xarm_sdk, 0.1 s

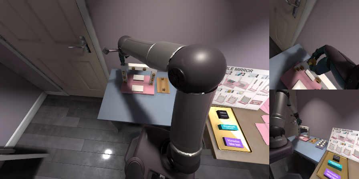R 470 449 261, 0 1 -100, 82 57 0, 19, tips 15 29 124, 24 63 125, 6 63 125, -10 42 56, -22 42 51. Base. Camera 6 181 745, 49 19 -85, 36 -93 0
arm.set_servo_cartesian([469.9, 449.1, 260.9, 179.7, -0.2, 124.8])
arm.set_gripper_position(168)
arm.move_thumb(14.6, 28.8, 124.0)
arm.move_index(23.9, 62.6, 125.3)
arm.move_middle(6.0, 62.8, 124.7)
arm.move_ring(-10.4, 42.2, 56.0)
arm.move_little(-21.8, 41.6, 50.6)
base.move(0.0, 0.0, 0.0)

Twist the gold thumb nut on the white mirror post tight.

arm.set_servo_cartesian([469.8, 449.5, 259.9, 179.8, -0.2, 118.8])
arm.set_gripper_position(38)
arm.move_thumb(17.2, 41.7, 120.7)
arm.move_index(22.6, 56.1, 123.3)
arm.move_middle(5.5, 56.9, 121.9)
arm.move_ring(-10.6, 42.3, 55.9)
arm.move_little(-21.4, 41.6, 50.4)
base.move(0.1, 0.0, 0.0)
